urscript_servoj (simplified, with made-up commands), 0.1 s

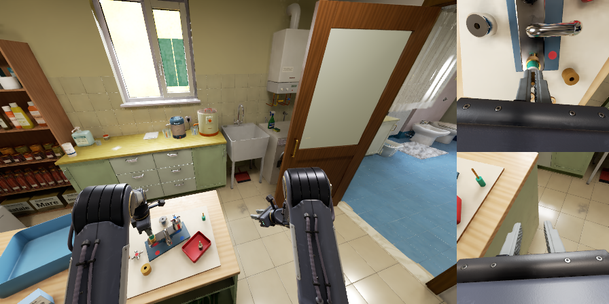R joints -11 48 -42 109 -72 -48 35, 561 -225 140, 64 43 -64, 56 -83 0, 34. L joints -13 51 -40 82 14 50 89, 543 301 129, 0 0 -100, -94 -34 0, 5. Torso joints 522. Base. Camera 63 -12 822, 85 -12 -51, -13 -99 0
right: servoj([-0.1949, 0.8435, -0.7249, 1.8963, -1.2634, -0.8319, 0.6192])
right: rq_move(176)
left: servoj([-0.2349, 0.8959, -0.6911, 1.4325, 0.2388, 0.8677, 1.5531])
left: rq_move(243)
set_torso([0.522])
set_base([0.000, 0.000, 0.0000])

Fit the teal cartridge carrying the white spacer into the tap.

right: servoj([-0.1953, 0.8432, -0.7250, 1.8958, -1.2643, -0.8314, 0.6205])
left: servoj([-0.2299, 0.9030, -0.6877, 1.4327, 0.2414, 0.8600, 1.5508])
left: rq_move(255)
set_base([0.000, 0.000, -0.0002])
